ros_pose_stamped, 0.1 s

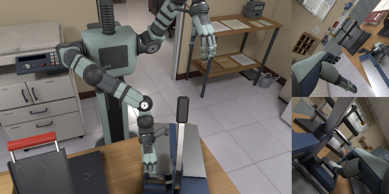R 679 12 87, 39 -3 -92, 88 -29 38, 1, tips 13 30 104, 13 50 105, 5 38 53, -9 35 47. L 516 224 487, 0 0 -100, -100 0 0, 81, tips 13 10 103, 18 -89 104, 3 -89 105, -11 -90 102. Camera 1079 -165 812, -73 26 -63, 33 94 1
right_pose: {position: {x: 0.6785, y: 0.0120, z: 0.0871}, orientation: {x: 0.789, y: 0.581, z: 0.152, w: 0.132}}
right_gripper: {position: 0.0010}
right_thumb: {thumb_x: 0.0128, thumb_y: 0.0300, thumb_z: 0.1038}
right_index: {index_x: 0.0134, index_y: 0.0498, index_z: 0.1048}
right_middle: {middle_x: 0.0052, middle_y: 0.0375, middle_z: 0.0528}
right_ring: {ring_x: -0.0086, ring_y: 0.0354, ring_z: 0.0473}
left_pose: {position: {x: 0.5161, y: 0.2244, z: 0.4873}, orientation: {x: 0.707, y: -0.707, z: -0.001, w: 0.001}}
left_gripper: {position: 0.0806}
left_thumb: {thumb_x: 0.0126, thumb_y: 0.0103, thumb_z: 0.1033}
left_index: {index_x: 0.0177, index_y: -0.0890, index_z: 0.1043}
left_middle: {middle_x: 0.0034, middle_y: -0.0895, middle_z: 0.1053}
left_ring: {ring_x: -0.0106, ring_y: -0.0901, ring_z: 0.1021}

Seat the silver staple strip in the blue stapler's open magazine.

right_pose: {position: {x: 0.6792, y: 0.0115, z: 0.0821}, orientation: {x: 0.789, y: 0.581, z: 0.152, w: 0.132}}
right_gripper: {position: 0.0000}
right_thumb: {thumb_x: 0.0148, thumb_y: 0.0478, thumb_z: 0.0965}
right_index: {index_x: 0.0160, index_y: 0.0328, index_z: 0.0972}
right_middle: {middle_x: 0.0052, middle_y: 0.0375, middle_z: 0.0527}
right_ring: {ring_x: -0.0086, ring_y: 0.0354, ring_z: 0.0472}
left_pose: {position: {x: 0.5160, y: 0.2244, z: 0.4874}, orientation: {x: 0.707, y: -0.707, z: 0.000, w: 0.000}}
